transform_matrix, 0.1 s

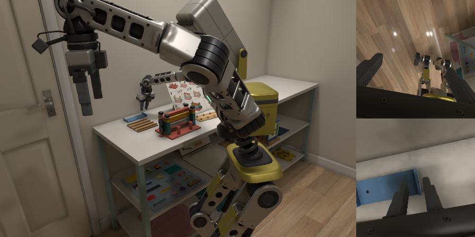R 400 -703 56, 21 -29 -93, -82 -58 -1, 26. L 458 316 442, 0 0 -100, 0 -100 0, 110. Base. Camera 308 903 622, -8 -92 -38, -99 10 -5
right matrix: 0.537 -0.817 0.210 0.400 -0.764 -0.577 -0.288 -0.703 0.356 -0.006 -0.934 0.056; gripper: 0.026
left matrix: 1.000 0.001 0.000 0.458 0.001 -1.000 0.000 0.316 0.000 0.000 -1.000 0.442; gripper: 0.110
base: 0.000 0.000 0.000

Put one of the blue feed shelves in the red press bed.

right matrix: 0.537 -0.816 0.212 0.399 -0.764 -0.578 -0.287 -0.702 0.357 -0.008 -0.934 0.031
